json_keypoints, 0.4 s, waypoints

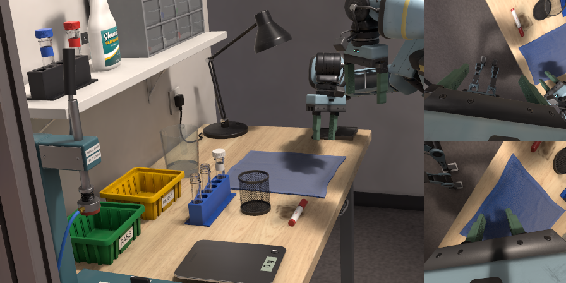R 368 -311 119, 19 16 -97, 98 6 21, 45. L 431 -30 315, 0 0 -100, 0 -100 0, 110. Camera 1311 1152 702, -35 -88 -32, -91 40 -8
{"right": {"points": [344.9, -330.3, 235.7, 336.3, -313.4, 112.8, 400.2, -309.5, 126.2]}, "left": {"points": [431.1, -30.4, 435.2, 431.2, -95.3, 315.2, 431.0, 34.7, 315.2]}}

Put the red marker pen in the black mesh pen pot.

{"right": {"points": [458.8, -227.1, 206.2, 441.7, -208.5, 84.4, 502.9, -230.9, 90.0]}, "left": {"points": [431.2, -29.9, 435.3, 431.2, -95.0, 315.4, 431.0, 35.0, 315.3]}}
